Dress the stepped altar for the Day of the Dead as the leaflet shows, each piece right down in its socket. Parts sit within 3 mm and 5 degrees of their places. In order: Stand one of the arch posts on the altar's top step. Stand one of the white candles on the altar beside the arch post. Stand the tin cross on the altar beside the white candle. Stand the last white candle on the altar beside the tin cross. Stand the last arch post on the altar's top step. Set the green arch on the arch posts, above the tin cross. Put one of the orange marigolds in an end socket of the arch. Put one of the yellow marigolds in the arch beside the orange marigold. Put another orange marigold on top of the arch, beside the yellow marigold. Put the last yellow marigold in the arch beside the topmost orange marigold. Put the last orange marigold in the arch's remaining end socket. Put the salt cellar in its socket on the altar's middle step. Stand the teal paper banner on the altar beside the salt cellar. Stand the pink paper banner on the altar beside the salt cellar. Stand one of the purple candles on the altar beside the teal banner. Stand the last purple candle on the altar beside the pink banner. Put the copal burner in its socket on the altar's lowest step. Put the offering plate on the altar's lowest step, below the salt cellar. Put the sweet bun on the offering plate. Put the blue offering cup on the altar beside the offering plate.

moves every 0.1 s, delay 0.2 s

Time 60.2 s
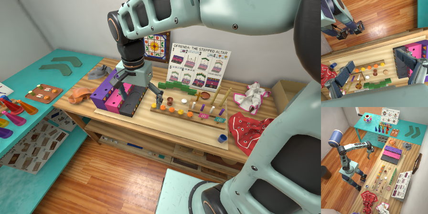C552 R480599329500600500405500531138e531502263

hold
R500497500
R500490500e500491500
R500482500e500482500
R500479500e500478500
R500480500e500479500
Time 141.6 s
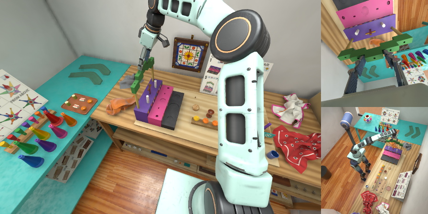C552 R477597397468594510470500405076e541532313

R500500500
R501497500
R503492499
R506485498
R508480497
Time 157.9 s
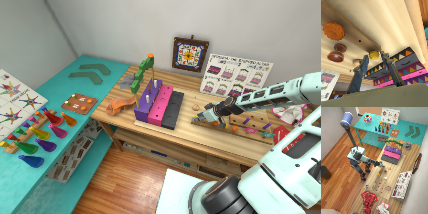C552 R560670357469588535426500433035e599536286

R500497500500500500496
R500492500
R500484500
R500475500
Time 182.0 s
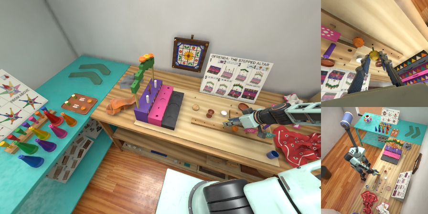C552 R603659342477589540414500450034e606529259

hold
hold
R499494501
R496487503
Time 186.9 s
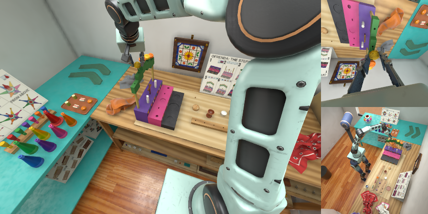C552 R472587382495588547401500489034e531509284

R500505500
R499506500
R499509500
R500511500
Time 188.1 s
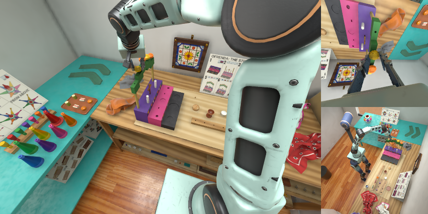C552 R471593383495588547401500489034e531510286

hold
hold
hold
R501497498
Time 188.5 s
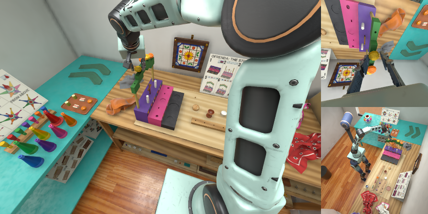C552 R471593383495588547401500489045e531510285

R501492496
R502484492
R504477489
R515480489
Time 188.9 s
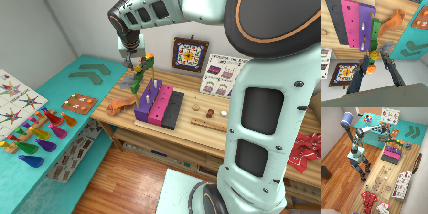C552 R472588380495588547401500489045e532509283

R531488495
R544497500499499500500
R551504502499497500500
R554509502500496500500
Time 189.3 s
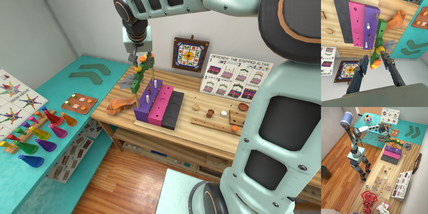C552 R484584378495588547401500488045e536505274

R553513501500495500500
R553515500500495499500
R553517499500495499500
R552518497500495500500
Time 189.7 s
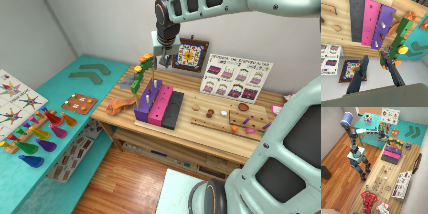C552 R510590378491588547402500480045e542502267

R551518495499495500500
R552519494499495499500
R551520493500494499500
R550522491500494499500
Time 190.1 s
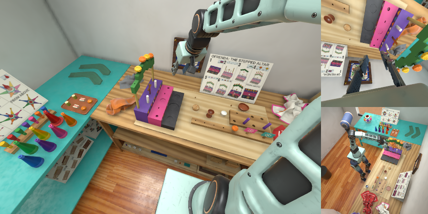C552 R532598376487588545404500473045e547502264

R550522489500494500500e522503501
R549523488500494500500e526505501
R548523487500494499500
R547524486499494499500
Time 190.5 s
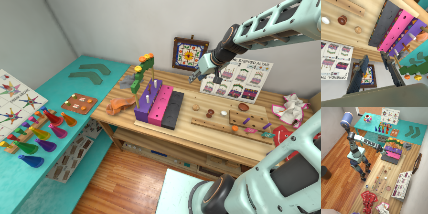C552 R551607372483588544406500465045e557503264

R547524484499494499500
R546525483500494500500
R545526481500494500500
R544526480500494499500
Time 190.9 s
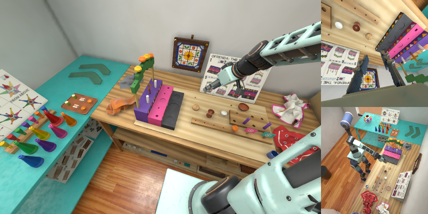C552 R574619364478588542411500455045e570507265

R543526479500495499500
R542527477499495500500
R541528476499495500500
R540529475500496499500
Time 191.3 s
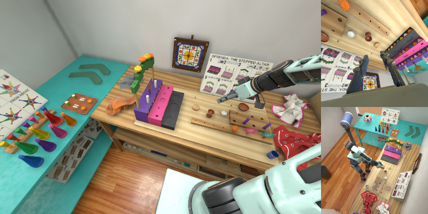C552 R591629356475588540414499448045e585513263

R538530474500496499500
R537530473500496499500
R536532473500496499500
R531534474
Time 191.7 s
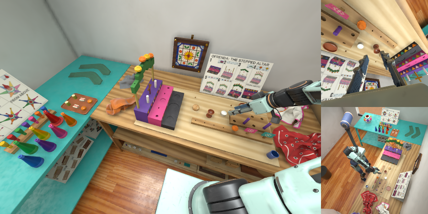C552 R608642344473588538418500443045e598522258

R527537476
R518537484499500500500
R506533496
R496528505
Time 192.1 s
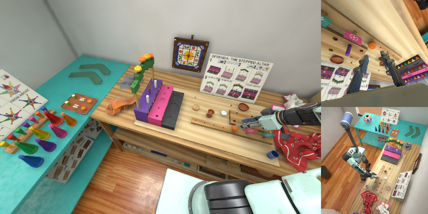C552 R619658335472588538419500441045e610533255

R494523508
R495516507
R496510505
R498505502
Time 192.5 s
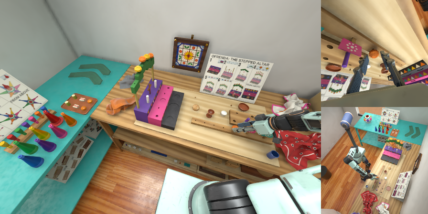C552 R617668337472588537420499441045e614540259

R499502500
R500501500
hold
hold
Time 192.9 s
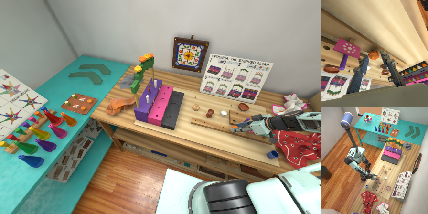C552 R617670338472589537419500441045e614540260

hold
hold
hold
R500500500500500500487
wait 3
R500497500500500500496
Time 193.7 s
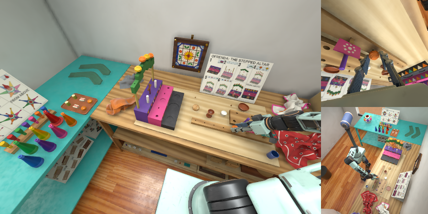C552 R617670338472589537419500441035e614540260

R500492500
R500484500
R500475500
R500474500
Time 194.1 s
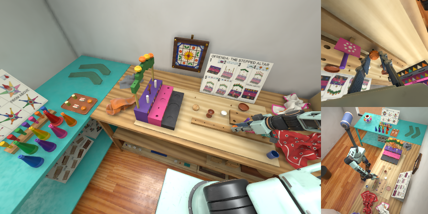C552 R617667338472589537419500441034e613538259

R499480500
R500489500
R500496500
hold
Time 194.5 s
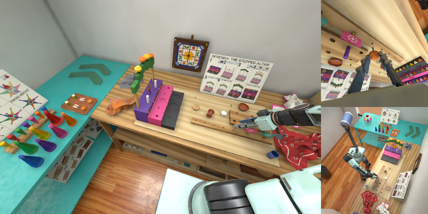C552 R617657338473589537419500441034e609532257

hold
R499495502
R496488504
R489481511
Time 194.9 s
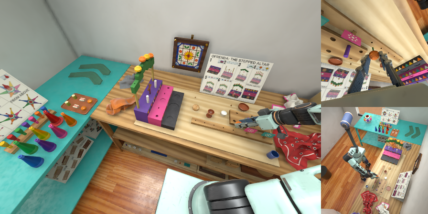C552 R617657338472589537419500441034e608532257

R481476518500501500500
R474471524500503500500
R469469527500504500500
R466470527500504500500
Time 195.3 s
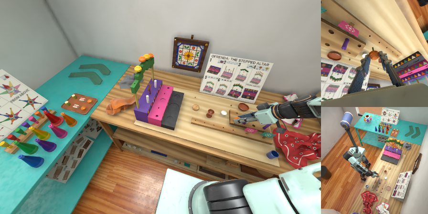C552 R611648344473589538418500442034e601525260

R464471526500505501500
R463471525500505501500
R462472523500505500500
R461472522501506500500
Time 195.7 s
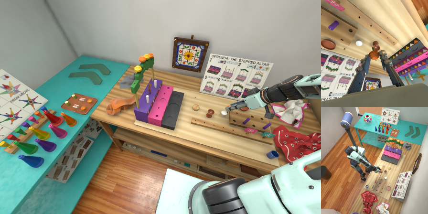C552 R594633357476589539414500449034e588516265

R460472521501506501500
R459473519500506501500
R459474518500506500500
R457474516500507500500
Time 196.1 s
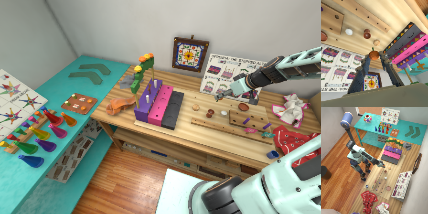C552 R576621366480589542410500457034e573508267

R456474515501507501500
R456474513501506501500
R456475512500506501500
R454476511500507501500
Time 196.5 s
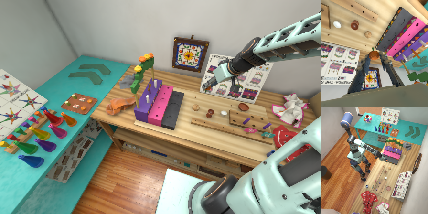C552 R557609372484588544406500467034e558504266

R453477509500507500500
R452477507500507500500
R453477505500507501500
R452478503500506501500
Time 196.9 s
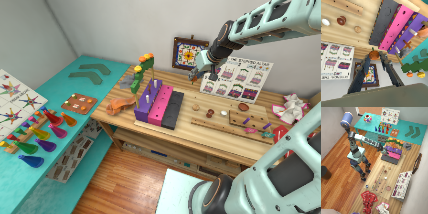C552 R539600376489589545403500476034e548502264

R452480502501506501500
R450481501501506501500
R450482499500506500500
R449483497500506500500
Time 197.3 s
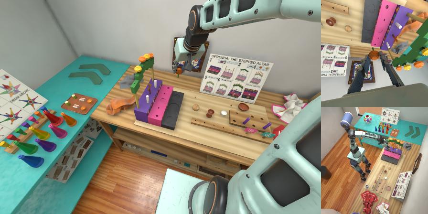C552 R518591377493588547401499485034e542501264

R449485495500506501500
R450487493500505501500
R450490491500504501500
R449495489500504500500
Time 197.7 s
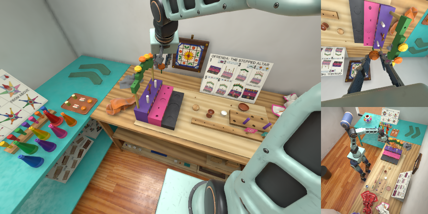C552 R496583376497588547400499495034e538502268

R449500487500503500500
R456510487
R466519488
R480523493
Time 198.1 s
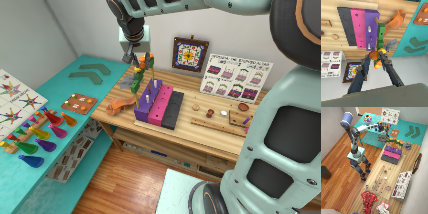C552 R472583370500588547400500500034e531505274

R492521497
R499515499
R501508500
R501504500
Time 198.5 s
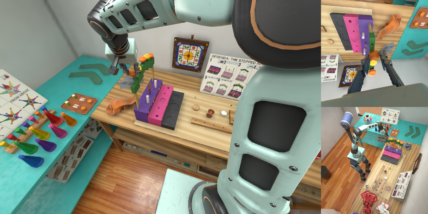C552 R467591368499588547400499500034e529506277

hold
hold
hold
hold
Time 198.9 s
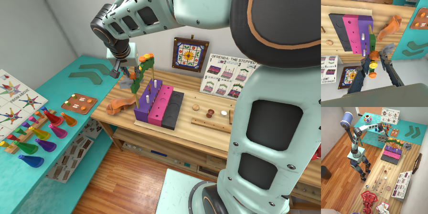C552 R467593368499588547400499500034e529506277

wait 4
R500501500
R499502500
R499504500
R500505500
R501506500e502501505
R500506500
